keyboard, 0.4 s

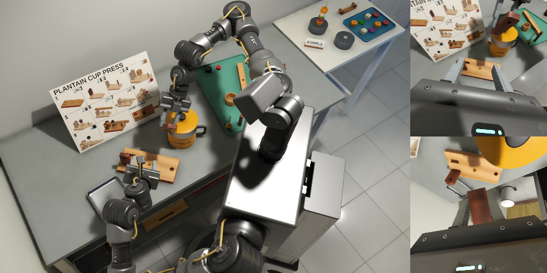R -84 1201 801, -28 85 -45, 94 33 4, 38. L -155 1166 617, -4 53 85, 96 25 -11, 60. Base. Camera 1435, 4 85 53, 100 -5 0

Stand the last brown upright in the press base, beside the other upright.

R> a46 f15 s76 k11 e2 l3 x10
